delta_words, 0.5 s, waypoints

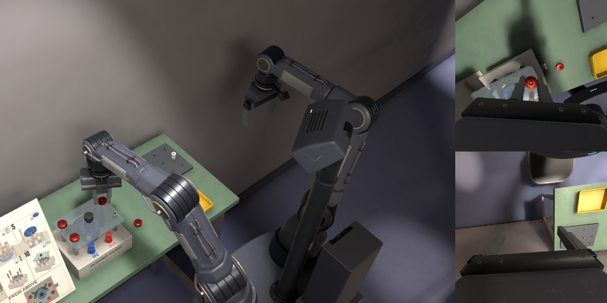R 254 1223 1399, 0 100 0, -74 0 -67, 110. L -205 1336 1089, 1 100 0, 98 -1 22, 25. Base. Camera 1479, 9 71 70, 99 -12 0

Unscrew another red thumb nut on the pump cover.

R right 0 L left 1 down 1 tipaway 0 open 15 B500500500
